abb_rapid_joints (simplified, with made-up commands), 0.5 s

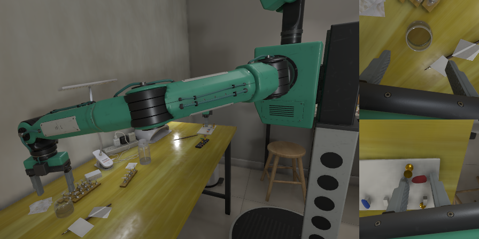R joints 58 47 -71 94 68 -86 22, 596 -284 771, 0 0 -100, 38 -93 0, 33. L joints 83 63 -94 46 95 -81 -67, 607 733 862, -1 0 -100, -76 -65 1, 88. Torso joints 602. Base. Camera -62 921 1234, 57 -77 -29, -81 -58 -7
T_ROB_R: MoveAbsJ [57.9,47.1,-71.4,94.3,68.2,-85.7,22.3], v10, fine, tool0;
T_ROB_R: g_MoveTo 33.0;
T_ROB_L: MoveAbsJ [82.8,63.4,-94.4,45.5,94.9,-80.5,-67.3], v10, fine, tool0;
T_ROB_L: g_MoveTo 88.0;
Set_torso [602.2];
Set_base [0.0,0.0,0.0];

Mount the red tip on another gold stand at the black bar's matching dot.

T_ROB_R: MoveAbsJ [57.8,46.9,-71.5,94.1,68.1,-85.6,22.3], v10, fine, tool0;
T_ROB_R: g_MoveTo 0.0;
Set_base [-0.1,-0.1,0.0];
